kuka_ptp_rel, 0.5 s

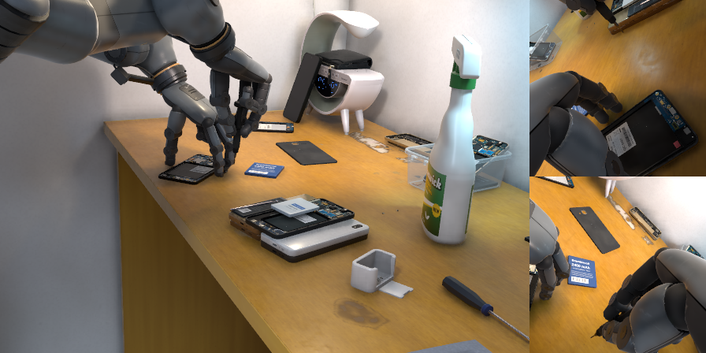R joints -8 50 -24 120 16 -57 43, 489 -287 111, 1 1 -100, 100 0 1, 1, tips 17 37 123, 24 54 124, 6 55 125, -14 43 56. L joints 40 7 -67 69 40 -42 -2, 511 -158 15, 1 0 -100, -40 91 0, 83, tips 17 3 124, 28 -97 125, 6 -96 124, -13 -41 62. Torso joints 722. Base. Camera -174 -1048 377, 65 68 -32, 73 -68 4

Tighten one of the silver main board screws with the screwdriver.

R: PTP_REL {A1 1.37, A2 0.09, A3 -0.51, A4 0.79, A5 0.74, A6 -1.29, A7 -0.38}
R: GRIP(0.0)
L: PTP_REL {A1 -2.14, A2 2.51, A3 1.47, A4 8.29, A5 -7.59, A6 -4.12, A7 7.36}
L: GRIP(87.4)
L: SET_thumb({thumb_x 0.2, thumb_y 3.3, thumb_z -1.0})
L: SET_middle({middle_x 0.0, middle_y -0.2, middle_z 0.2})
L: SET_ring({ring_x 0.0, ring_y 1.0, ring_z 4.9})
